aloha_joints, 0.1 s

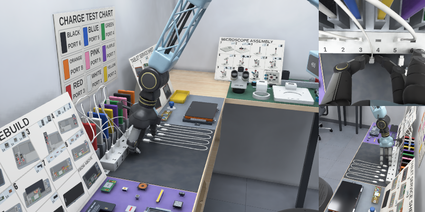R joints -19 59 -16 98 33 12 85, 803 61 31, 26 -7 -96, -24 -97 1, 10, tips 0 -18 175, 30 116 164, 0 15 177, -30 120 161. Torso joints 592. Base. Camera 640 1054 574, 7 -93 -36, -100 -8 1
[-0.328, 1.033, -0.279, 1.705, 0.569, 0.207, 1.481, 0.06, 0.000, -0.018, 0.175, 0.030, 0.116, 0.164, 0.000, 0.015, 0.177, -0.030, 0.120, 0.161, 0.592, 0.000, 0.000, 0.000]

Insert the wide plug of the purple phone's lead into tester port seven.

[-0.328, 1.032, -0.279, 1.705, 0.568, 0.209, 1.481, 0.00, 0.000, 0.001, 0.167, 0.030, 0.110, 0.168, 0.000, -0.014, 0.162, -0.030, 0.112, 0.167, 0.592, 0.000, 0.000, 0.000]
